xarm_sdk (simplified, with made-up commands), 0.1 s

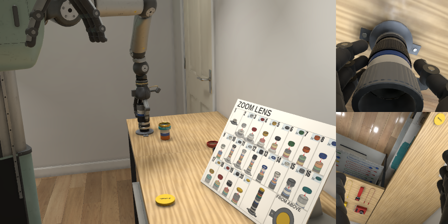R 515 45 1348, 0 0 -100, 0 100 0, 126, tips 0 -75 145, 23 74 147, 0 74 147, -23 74 147. L -128 679 939, 0 0 -100, 96 -29 0, 62, tips 0 40 145, 23 -40 146, 0 -40 146, -23 -40 146. Base. Camera 1231 -270 1363, -75 61 -24, 64 77 -5
right.set_servo_cartesian([514.7, 45.1, 1348.0, -179.9, -0.1, 180.0])
right.set_gripper_position(850)
right.move_thumb(0.0, -75.3, 145.1)
right.move_index(23.0, 73.6, 146.7)
right.move_middle(0.0, 73.6, 146.7)
right.move_ring(-23.0, 73.6, 146.7)
left.set_servo_cartesian([-127.7, 679.4, 939.1, -179.8, 0.3, 73.2])
left.set_gripper_position(419)
left.move_thumb(0.0, 39.7, 144.5)
left.move_index(23.0, -40.0, 146.5)
left.move_middle(0.0, -40.2, 146.4)
left.move_ring(-23.0, -40.0, 146.4)
base.move(0.0, 0.0, 0.0)

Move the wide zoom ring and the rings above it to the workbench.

right.set_servo_cartesian([514.7, 45.3, 1348.0, -179.9, -0.1, 180.0])
left.set_servo_cartesian([-127.6, 679.3, 939.3, -179.8, 0.2, 73.2])
left.set_gripper_position(358)
left.move_thumb(0.0, 33.9, 144.5)
left.move_index(23.0, -33.7, 146.5)
left.move_middle(0.0, -34.0, 146.4)
left.move_ring(-23.0, -33.8, 146.4)
base.move(0.1, 0.0, 0.0)
